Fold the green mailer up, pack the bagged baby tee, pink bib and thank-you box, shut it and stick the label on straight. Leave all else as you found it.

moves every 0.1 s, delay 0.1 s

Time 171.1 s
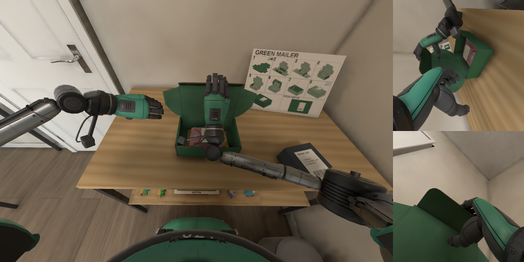C551 R515569355504500600499400500068t515504624i521586626m504588625r488589622l473588610e591585274 L458588343502577564400500503068t515495624i521411626m504412625r487411622l472410609e380555251 E501545

Rt500501500i500502499l499495501
Rl499497500
R500505500t500498500i500503500m500502500r500502500l500499500
R500515496499500501500l500501499
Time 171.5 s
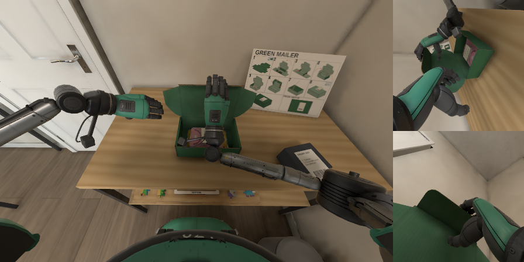C551 R515570355504500600500400500068t515505624i521588625m504588625r488589622l473586610e591585274 L458588343502577564400500503068t515495624i521411626m504412625r487411622l472410609e380555251 E501545

R500524491498500501500l500501500
R499527488494500501500
R499524489490500501500l500498500
R500519492486500501500l500495501e505502492
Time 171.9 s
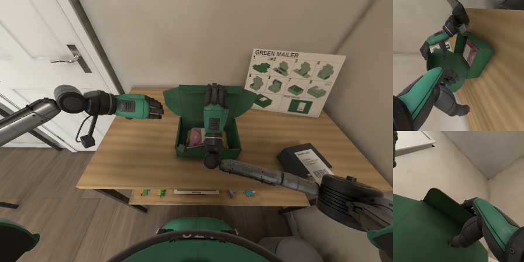C551 R515579351504506600500400506072t515503624i521590626m504590625r487591622l472593608e591588270 L458588343502577564400500503068t515495624i521411626m504412625r487411622l472410609e380555251 E501545

R500515495483500501500l500493502e506500494
R500512497482500501500i500497500l500499501
R500510498484499501500i500496500m500496500l500502500
R500507500490499500500i500495500m500495500r500498500l500504499
